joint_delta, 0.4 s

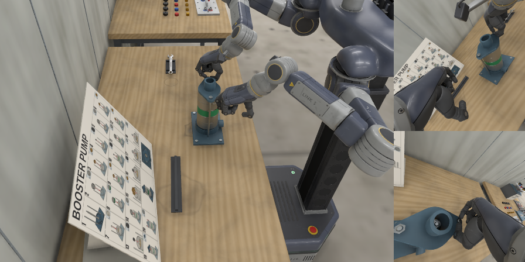R joints 16 105 -94 103 72 -103 120, 458 -63 200, 0 0 -100, 82 -58 1, 4, tips 17 34 106, 19 61 107, 6 45 63, -10 43 56, -22 42 51. L joints 76 98 -70 124 92 -68 29, 404 200 253, -1 -1 -100, -91 41 0, 32, tips 15 -14 108, 16 -79 109, 6 -43 74, -10 -40 66, -21 -39 59. Torso joints 550. Base. Camera 588 984 959, -6 -71 -70, -100 7 2

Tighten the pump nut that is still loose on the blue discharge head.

R538502516532479547417502t500498500i500501500m500499505r500498503l500499503 L500500500501500500501501t500500500i501501500m500500500r500500500l500500500 B500500500
